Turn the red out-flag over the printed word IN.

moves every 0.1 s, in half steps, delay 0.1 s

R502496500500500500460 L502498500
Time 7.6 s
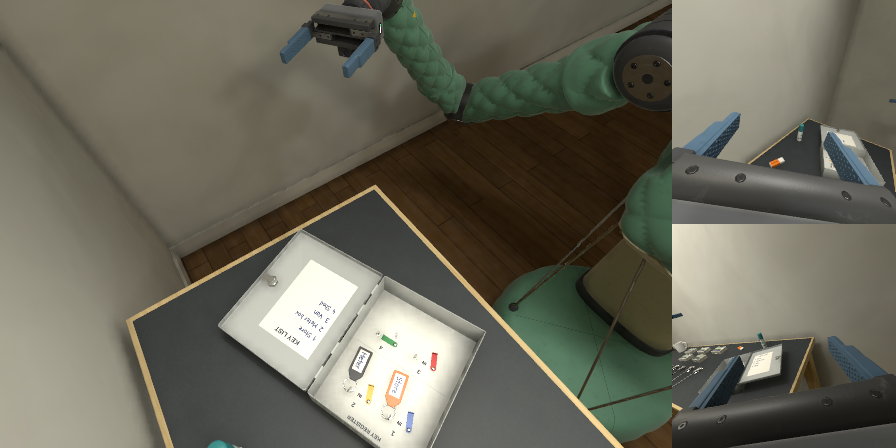C555 R481588386446507416416509554110e578681474 L535566195408507538538513591110e678645156

R510502486504496500460
R521510464510490500460
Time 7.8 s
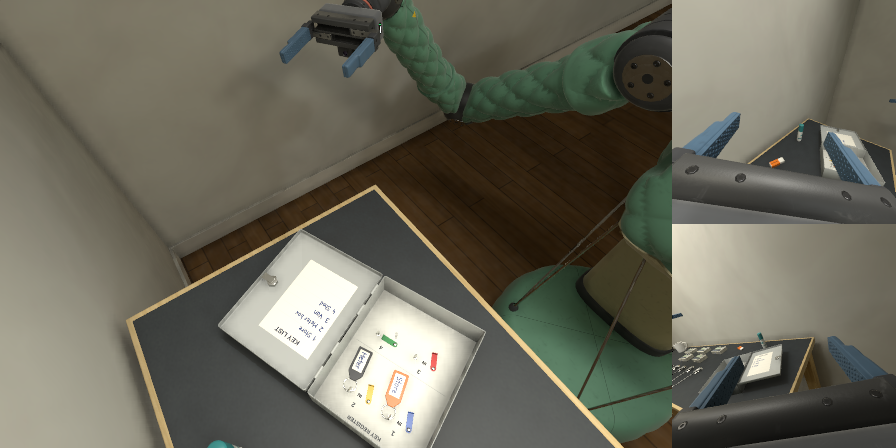C555 R482588385447508415416509553103e578681474 L535566195408507538538513591110e678645156

R535520435518482500460
R546528411522476500460
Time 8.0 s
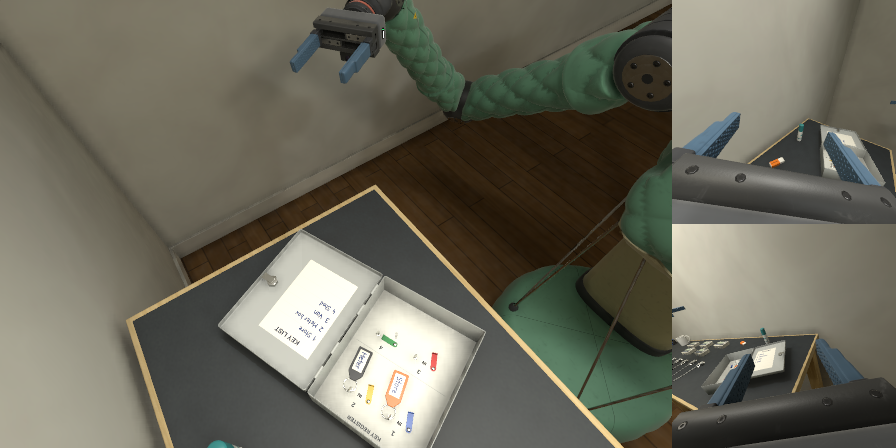C555 R486591377454515412412505547053e576678476 L535566195408507538538513591110e678645156

R554532399526474499460
R554532399528472499460
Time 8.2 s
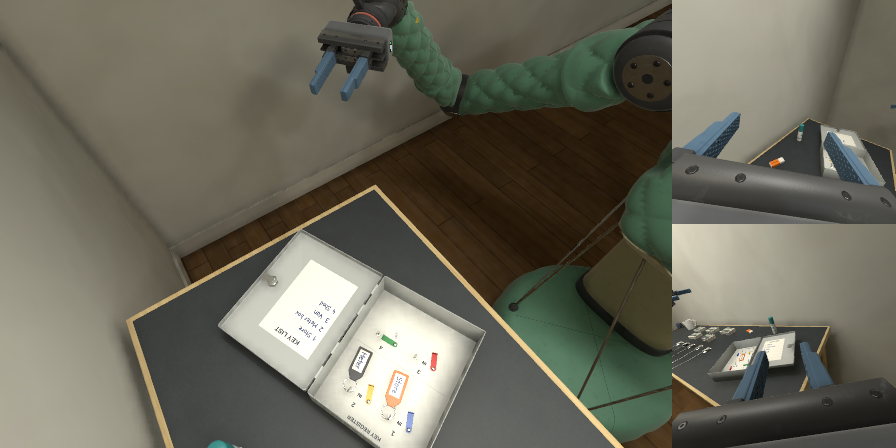C555 R490594369460521411409502541022e573674479 L535566195408507538538513591110e678645156

R556534397528472497477 L504496500
R554534399528472497500e431400532
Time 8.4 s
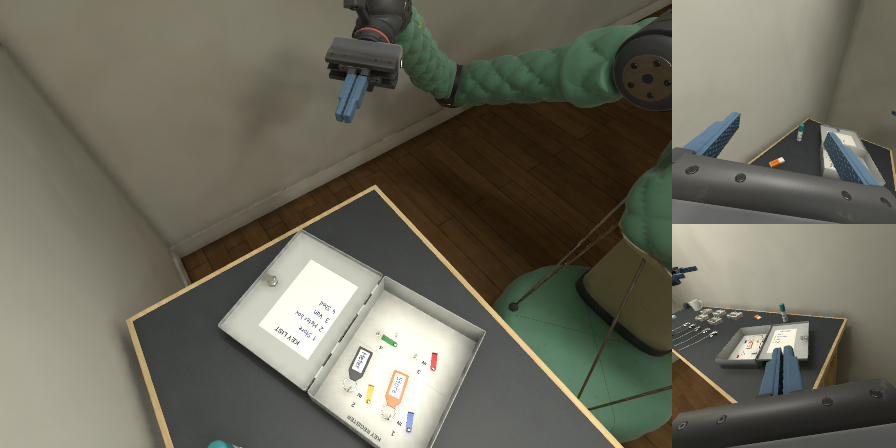C555 R495598358470530410405499532000e567666482 L535566195408507538538513591110e678645156

R554532401528472499500e423384530
R556532399528470499500e411362526
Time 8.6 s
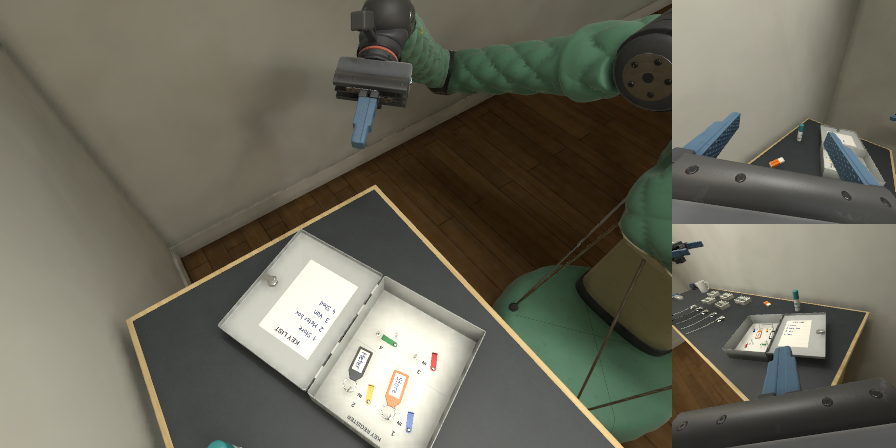C555 R500602347479540411402497522000e560655485 L535566195408507538538513591110e678645156

R548528415524476499500
R535518439518482500500
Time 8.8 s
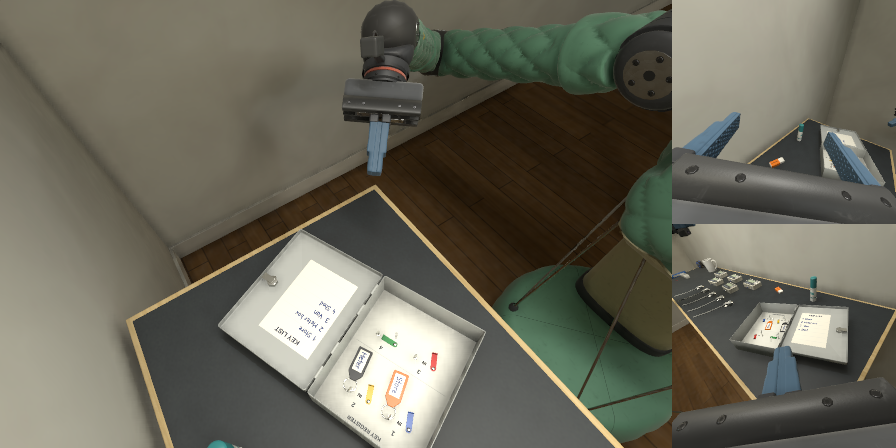C555 R505606337487548413401496512000e551641487 L535566195408507538538513591110e678645155

R527512457512486500500
R525510461510488500500
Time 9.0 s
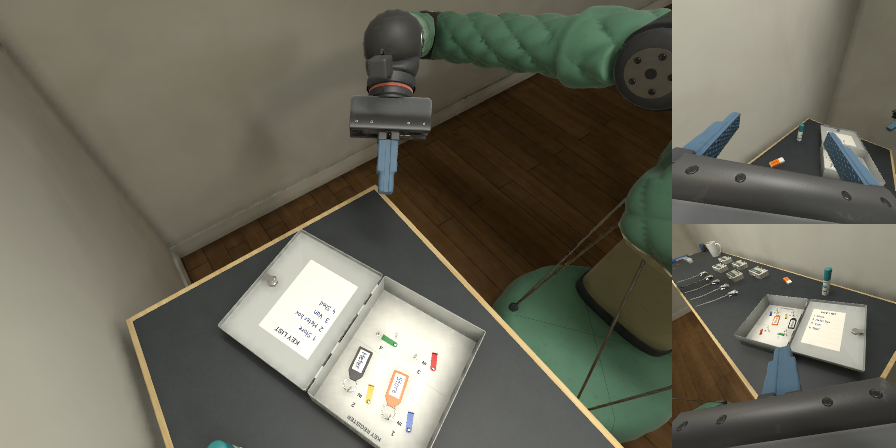C555 R507607332492552415400496507000e546632488 L535566195408507538538513591110e678645155

R523510461510488500500e458368509
R519508470510490500500e464388503
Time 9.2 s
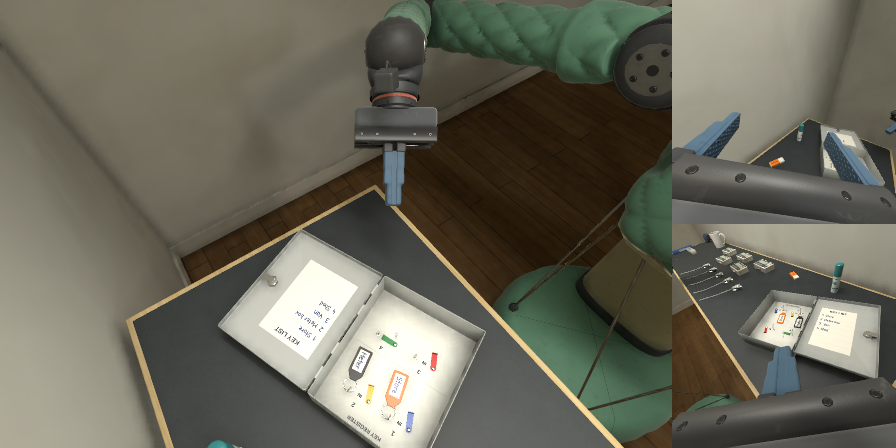C555 R510609327496556417400496502000e542619489 L535566195408507538538513591110e678645155

R516506478508494500500e470454489
R514506480506494498500e465518467 L504498500
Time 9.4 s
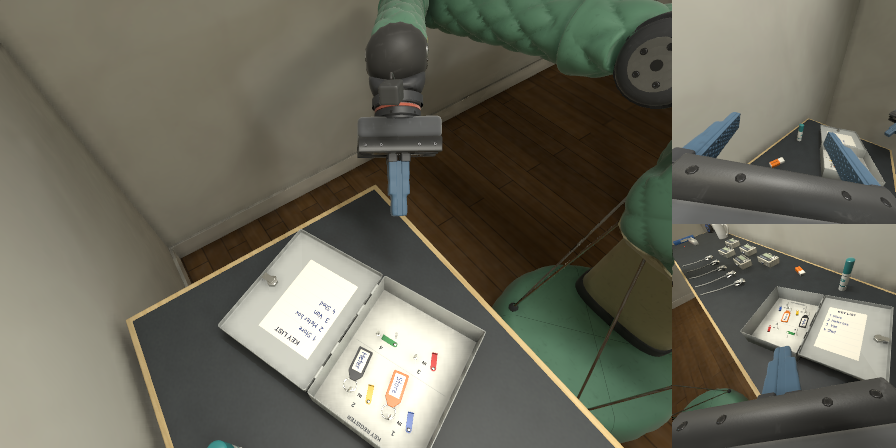C555 R511610325498558418400496500000e539612488 L535566195408507538538513591110e678645155

R514506482506494500500e465554459
R514506480506494500500e463570449
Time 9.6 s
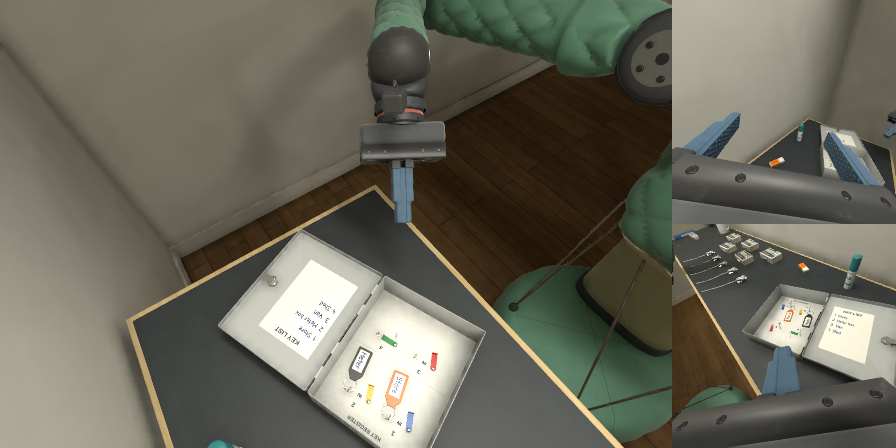C555 R512611323500560420400497498000e536616485 L535566195408507538538513591110e678645155

R514504480506494500500e463572445
R514504478506494500500e463566443
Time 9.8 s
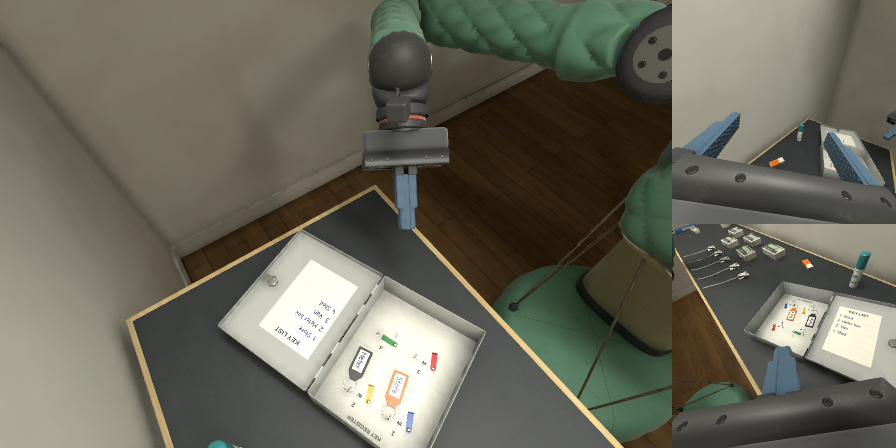C555 R513612321501561421400497496000e533622480 L535566195408507538538513591110e678645155

R516504478506492500500
R515506474508492500500
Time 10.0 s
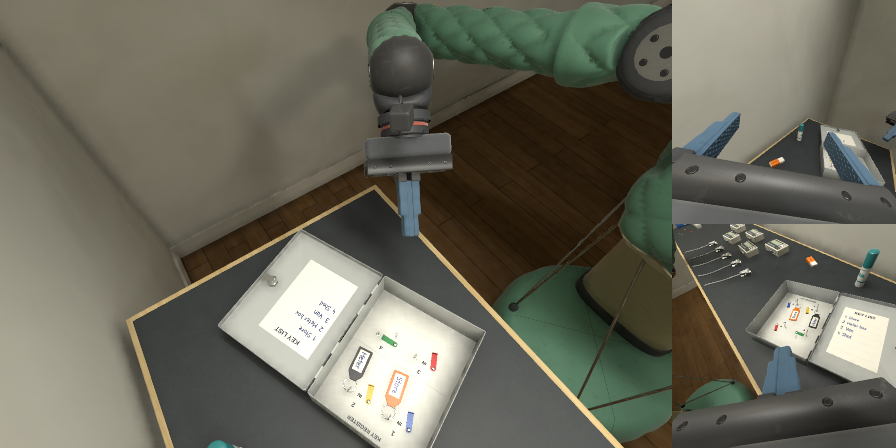C555 R514612319504563422400497493000e530627476 L535566195408507538538513591110e678645155

R523512459512488500500
R533518441516484500500
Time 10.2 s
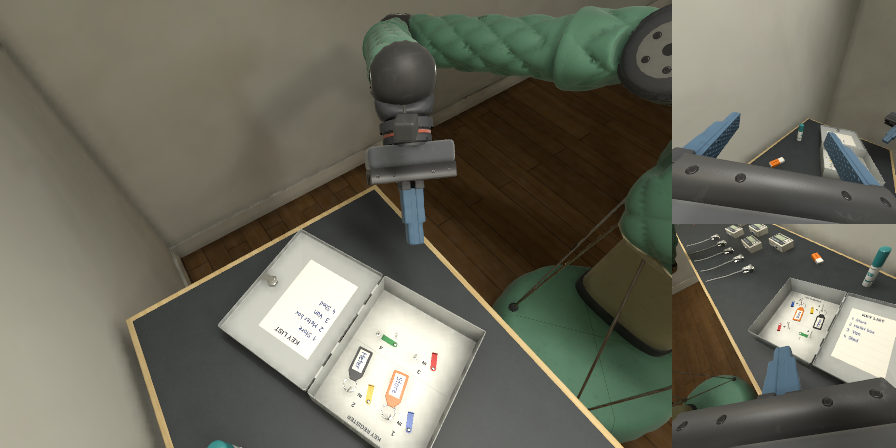C555 R516614315507566425401498489000e525631468 L535566195408507538538513591110e678645155

R533518441516484500500
R527514453514486500500
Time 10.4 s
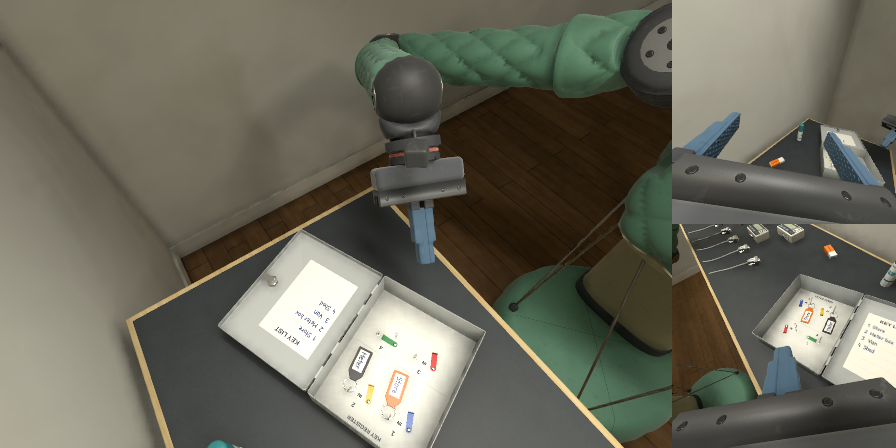C555 R519616308511570430401499483000e518637457 L535566195408507538538513591110e678645155

R519508472510490500500
hold
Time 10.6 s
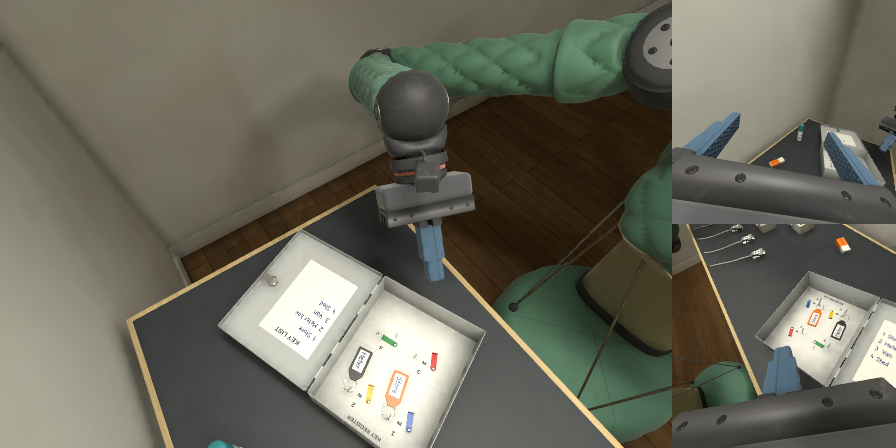C555 R522618304515573434402500478000e514638451 L535566195408507538538513591110e678645155

L502496502
hold
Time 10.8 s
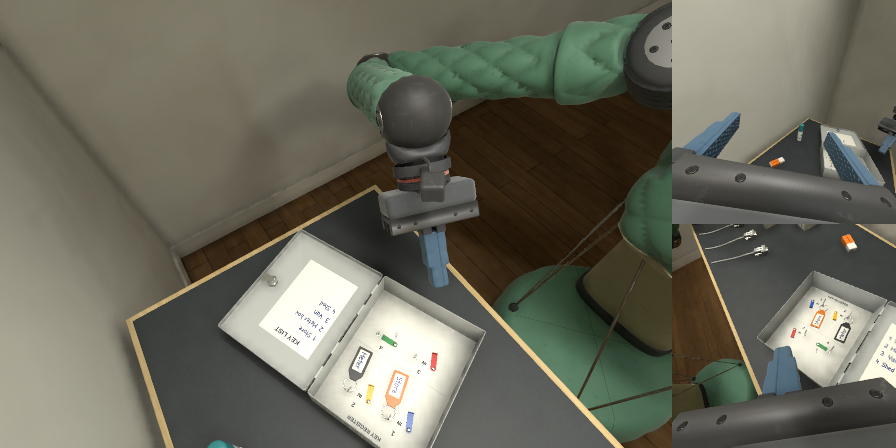C555 R522617304515574434402500478000e514639450 L535566195408507538538513591110e678645155

hold
R502498500 L502498500
hold
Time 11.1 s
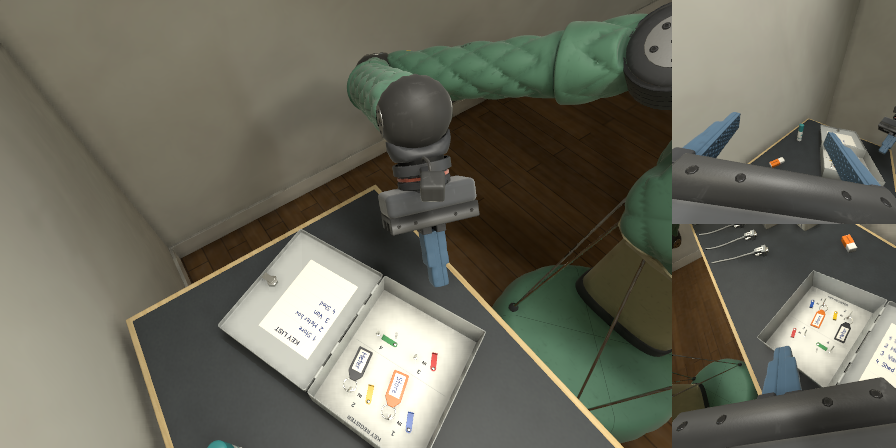C555 R522618304515573434402500478000e514639450 L535566195408507538538513591110e678645155

Re498484508
Re496460520
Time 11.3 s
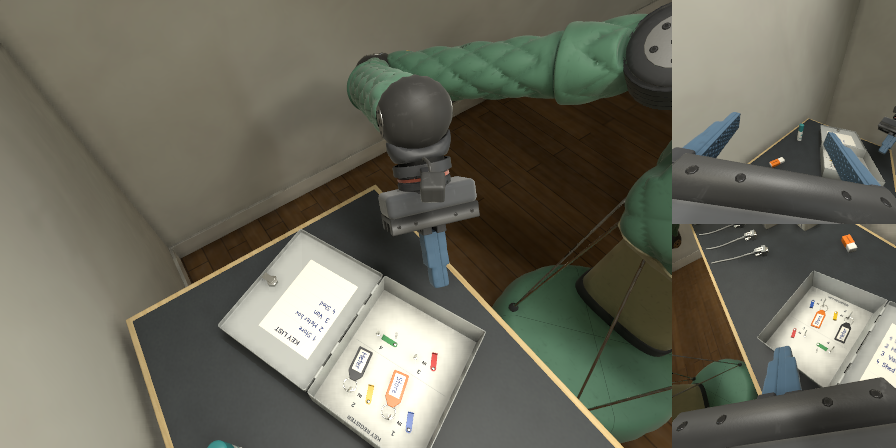C555 R522618304515573434402500478000e514637451 L535566195408507538538513591110e678645155

Re494450522
hold
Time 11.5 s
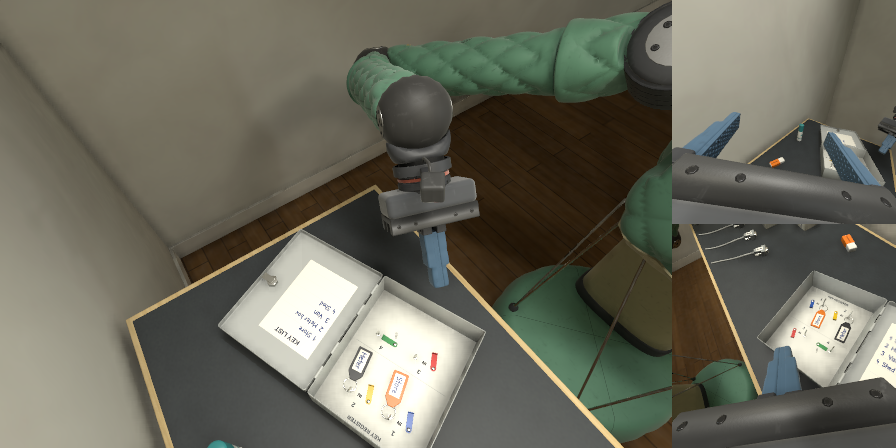C555 R522618304515573434402500479000e514631454 L535566195408507538538513591110e678645155

Re498492504
hold
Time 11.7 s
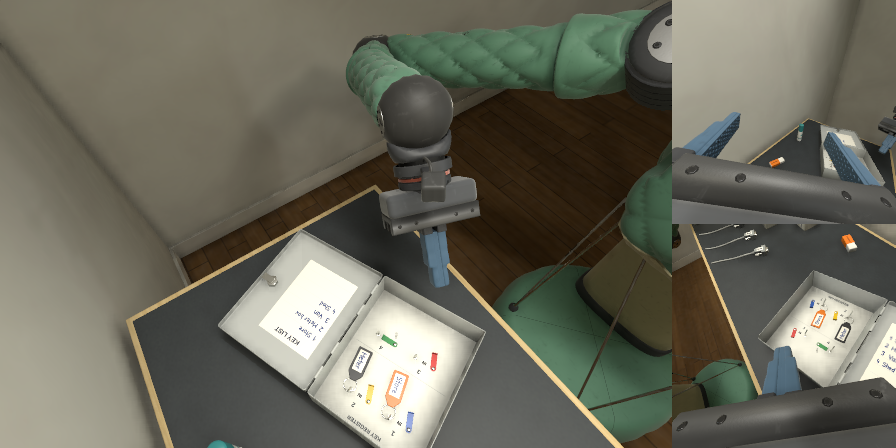C555 R522618304515573434402500479000e514630455 L535566195408507538538513591110e678645155

hold
hold
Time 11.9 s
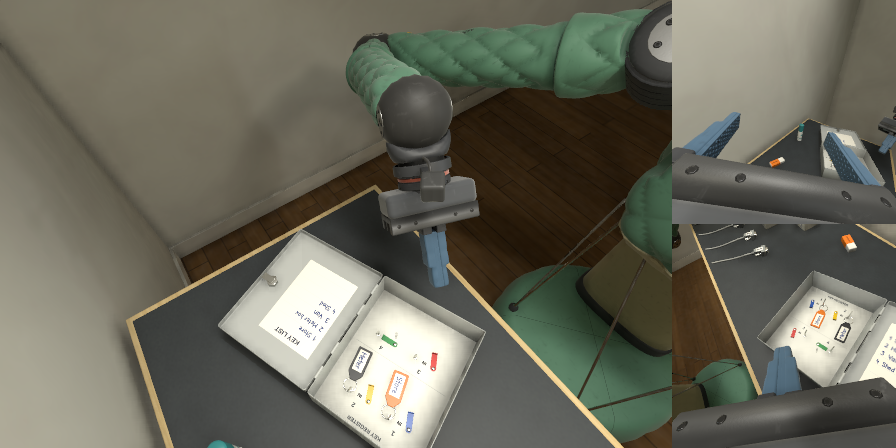C555 R522618304515573434402500479000e514629455 L535566195408507538538513591110e678645155

R506514486504500502500
R513532468508500502500
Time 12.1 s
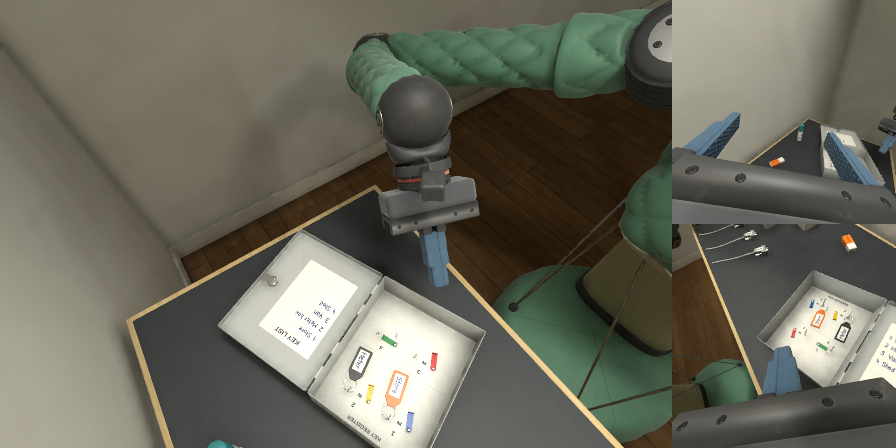C555 R522618304514573434402500479000e513630454 L535566195408507538538513591110e678645155

R519552452514498504500
R519564446518498504500
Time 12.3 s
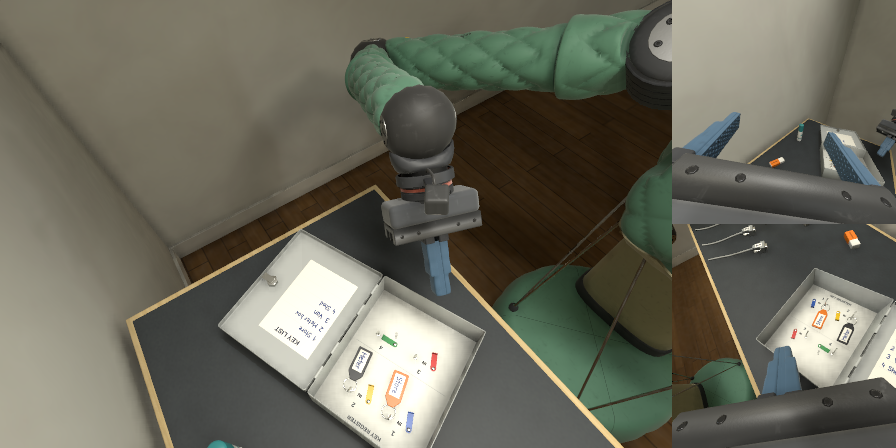C555 R523622300514576436402500478000e510634447 L535566195408507538538513591110e678645155

R519570448518498506500
R517568458516500506500
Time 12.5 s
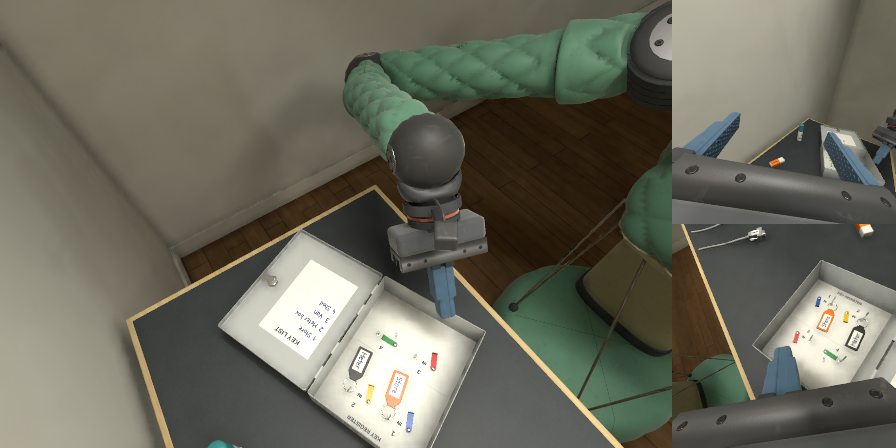C555 R525630294514580442403501477000e507638438 L535566195408507538538513591110e678645155

R513554470
R508538482
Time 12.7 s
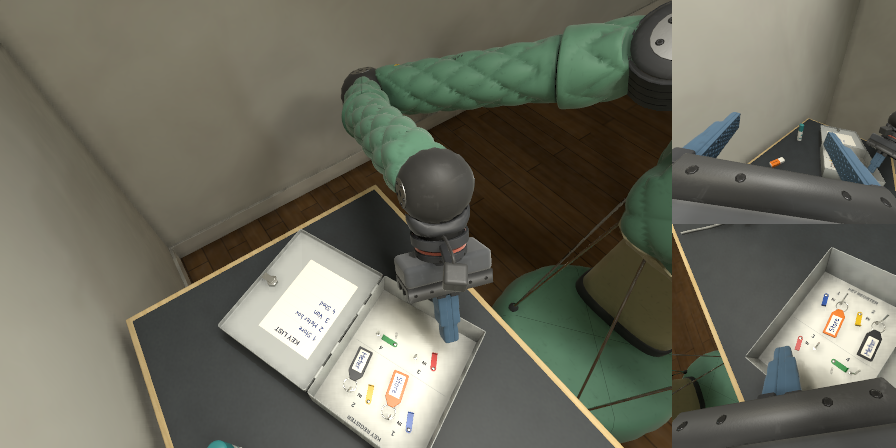C555 R527638289512584447403500478000e506641433 L535566195408507538538513591110e678645155

R502524490500500500500 L502496504
R498516496
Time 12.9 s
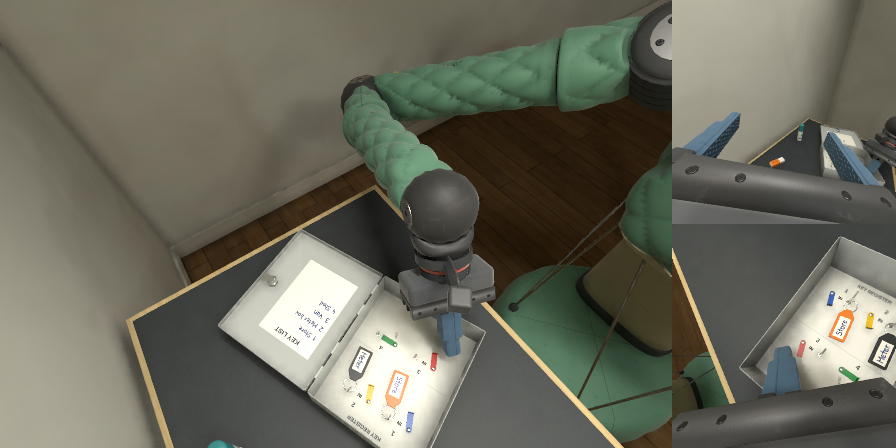C555 R527641288512584447403500478000e507643432 L535566195408507538538513591110e678645155

R490506502
R482500508
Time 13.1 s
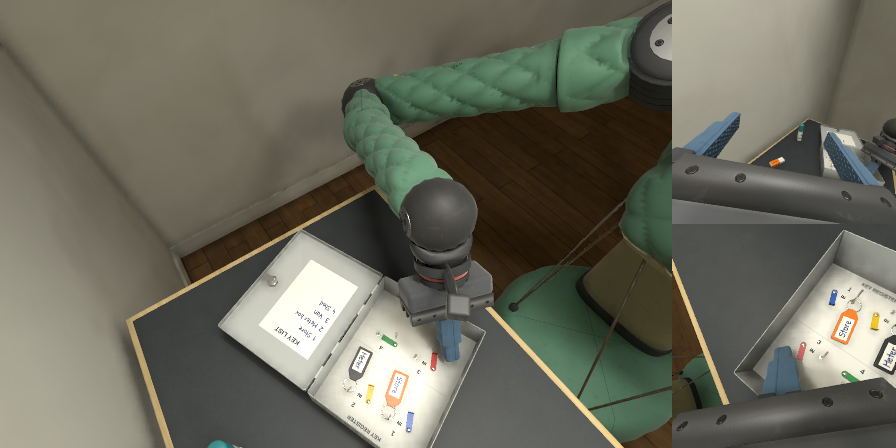C555 R526642287512584447403500477000e507643433 L535566195408507538538513591110e678645155

R480496506
R480496502
